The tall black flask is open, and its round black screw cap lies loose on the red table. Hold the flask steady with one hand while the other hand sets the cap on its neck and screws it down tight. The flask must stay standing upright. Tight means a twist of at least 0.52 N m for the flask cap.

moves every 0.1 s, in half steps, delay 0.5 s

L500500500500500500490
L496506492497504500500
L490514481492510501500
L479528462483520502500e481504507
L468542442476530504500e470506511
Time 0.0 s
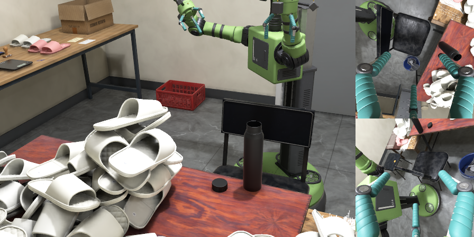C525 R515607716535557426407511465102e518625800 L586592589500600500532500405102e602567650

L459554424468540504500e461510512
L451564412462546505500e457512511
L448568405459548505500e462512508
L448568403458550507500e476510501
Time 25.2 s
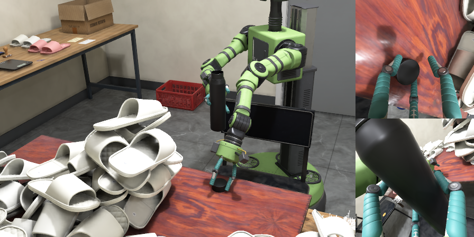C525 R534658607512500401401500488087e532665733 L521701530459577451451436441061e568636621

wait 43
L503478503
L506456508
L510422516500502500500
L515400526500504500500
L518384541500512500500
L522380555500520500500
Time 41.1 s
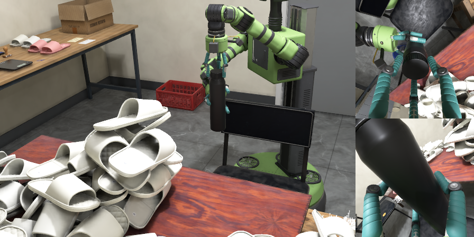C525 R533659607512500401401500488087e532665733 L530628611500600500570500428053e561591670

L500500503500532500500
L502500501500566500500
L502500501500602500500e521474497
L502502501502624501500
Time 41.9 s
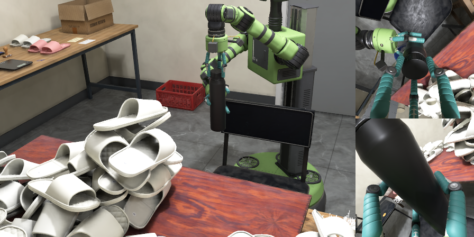C525 R534659607512500401401500488087e532665733 L530628611500600500559500419052e562591670

L500502503500644500500
L502502501500644500500
L502502501500644500500
L502502501500644500500e526478485
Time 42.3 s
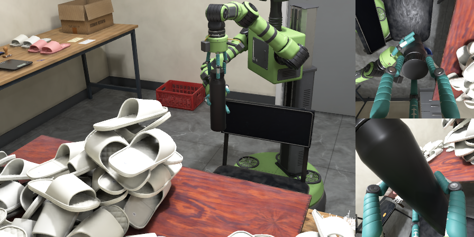C525 R534659607512500401401501488087e532665733 L530628611500600500490500401052e566586669

L500502500500644500500
L500500500499644502500e514488493
R500496500502500501500 L502500501499644502500
L500502503499644502500e500498503
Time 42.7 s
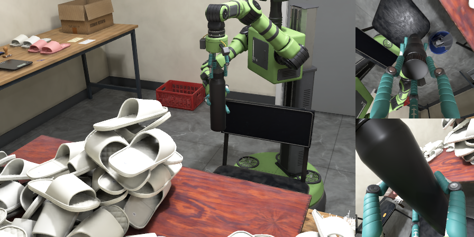C525 R534659607512500401401501488087e532666733 L530629611500600500420500440052e569583668

L500502503499644502500e497500503
R500496500 L499502502499642502500e497502503
L499502502499642502500e497502503
L499502502499644502500e499500502
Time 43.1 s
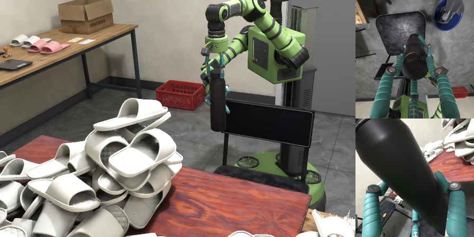C525 R534659607512500401401501488087e532666733 L530629611500600500402500517052e573580666

L500502500499644502500e499500502
L500502500499644502500e499500504
L500502500500644503500e499500504
L500502500500640503500
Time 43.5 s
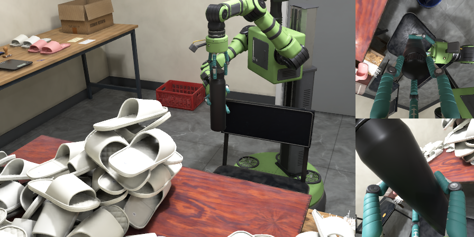C525 R534658607511499401401500489087e532665733 L530629611500600500445500584052e573579666

L500502503499622502500e498500506
L500502503499598502500
L502500501499562502500
L502500501500536500500
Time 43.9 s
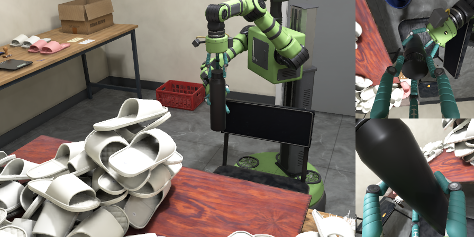C525 R534658607511500401401500489087e532665733 L530629611501600500524500597052e573579665

hold
hold
hold
hold
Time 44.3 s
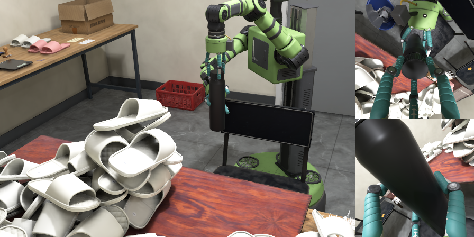C525 R533659606510500400400499490086e532664733 L529629611500600500580500560052e572579666

L504500501501508498540
hold
hold
hold
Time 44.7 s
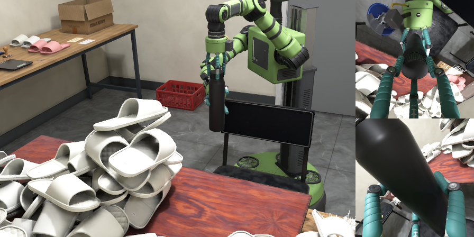C525 R532659605509500400400499491085e532663732 L529629611499600500587501550052e573579666

hold
hold
L499496502501496506500
L496490502502488517500
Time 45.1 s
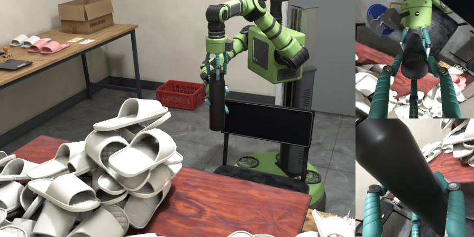C525 R533658606511500401401500489085e532664733 L530629611500600500588500548070e573579666

L495484503503480531500
L492480504508472543500
L491482505512466551500
L488486505515464554500e535474529
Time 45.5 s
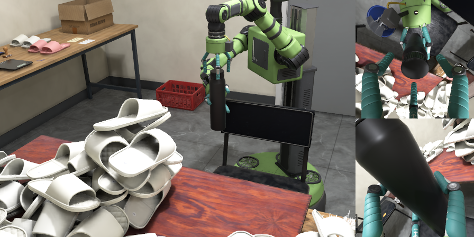C525 R534658607512500401401501488085e532665733 L530629611500600500588500547092e573579666

L486494504518464554500e527480530
L487502503519464555500
L487508503520468551500
L493510502520472545500e519488508
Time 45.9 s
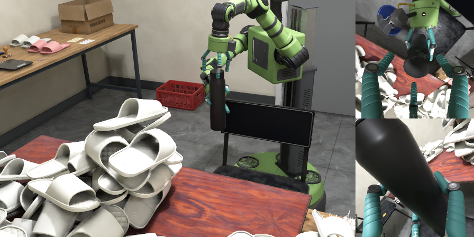C525 R534658607512500401401501488085e532665733 L528628611486599502583511555092e577576668

L496508502517480532500e505498507
hold
L497502503504496508500
hold
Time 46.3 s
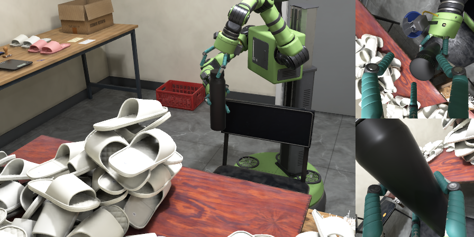C525 R534658607512500401401500488085e532665733 L526626612456589505564528572092e582572672

L502500501
hold
L500500500500500500460
L500500500500500500460
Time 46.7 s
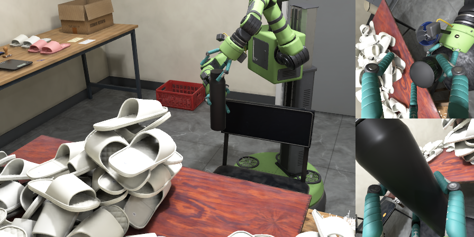C525 R534658607512500401401500488085e532665733 L525628612437577506547532582092e585570673

L500500500500500500460
L502498501500500500476
hold
hold
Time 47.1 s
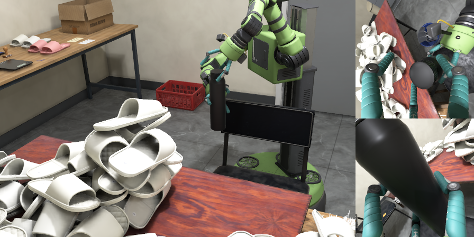C525 R534658607512500401401500488085e532665733 L525628612436576506546532582092e585570673

hold
hold
R502498501499500502516
hold
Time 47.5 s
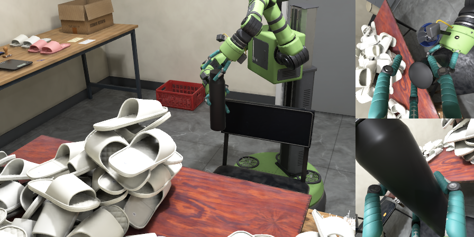C525 R533658607512501401401501488085e532665733 L525628612436577507547532583061e585570673

hold
hold
L502494494
L504494480
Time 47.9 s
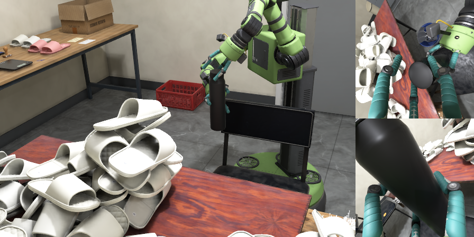C525 R533658607512501401401501488085e532665733 L525628612436577507547532583061e585570673

L506496458e491506464
L508498440e480516452
L513498422500498500500
L514498408500492500500
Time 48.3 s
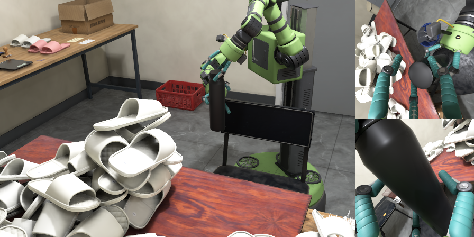C525 R534658607512500401401500488102e532665733 L525629612436577506546532583061e584570673

L521496396500484500500
L528496388500472500500
L532496386497462500500
L532496389497454500500
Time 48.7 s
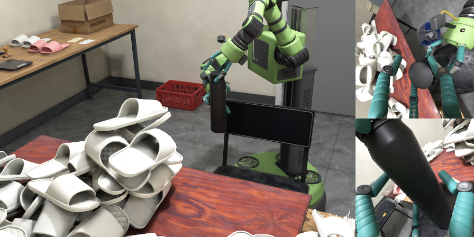C525 R534658607512500401401500488101e532665733 L525628607436576507546532583061e583571668

L532496392497452500500
L534496393500452500500
L534496393500452500500
L534498393500450500500
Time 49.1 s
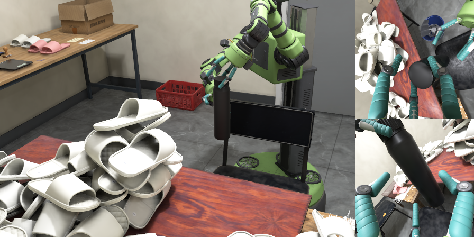C525 R534658607512500401401500488101e532665733 L528629590436577502540531586061e582575656

L534498396499450502500
L534498396499450502500
L535498394499452502500
L535502394500452500500
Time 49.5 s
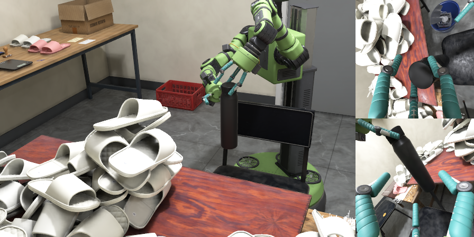C525 R533658607512500401401500488102e532665733 L533629572437577485517532593061e580578649

L536506397498454499500
L532512405498456499500
L530518413497460500500
L527526424499464502500
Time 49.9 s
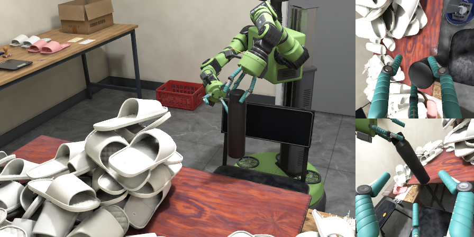C525 R534658607512500401401500488102e532665733 L539629554444576468490531594061e579583641

L523540441499472502500
L514552465500482500500
L507556485
L503548500
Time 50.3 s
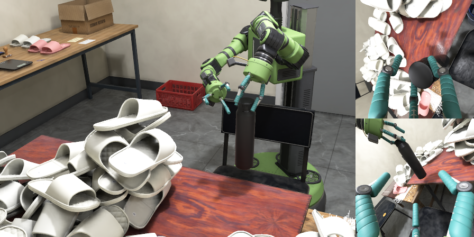C525 R534658606512500401401500488102e532665733 L544631536454577455465531588061e578591632

L502536504
L502526504
L502518504
hold
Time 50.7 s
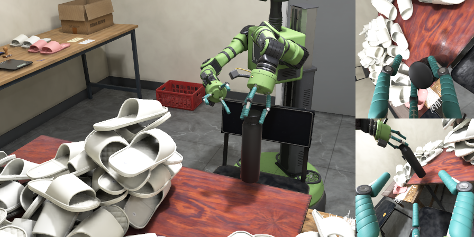C525 R534658606512500401401500488101e532665733 L548637525463576447450532581061e578599625

hold
hold
hold
L502500501500500500531
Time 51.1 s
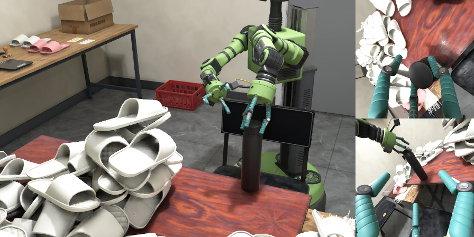C525 R534658607512500401401500488102e532665733 L548645524463576447449532580061e576601625

hold
L502500501
hold
L502498501
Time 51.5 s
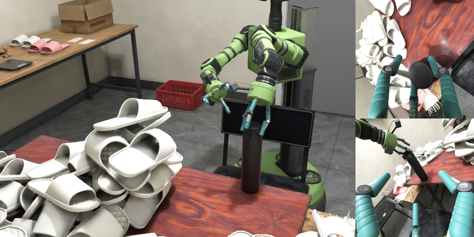C525 R534658607512500401401500488102e532665733 L548646525463576446449532580061e576601625

L505486507
L510470516
L518446528
L525426539
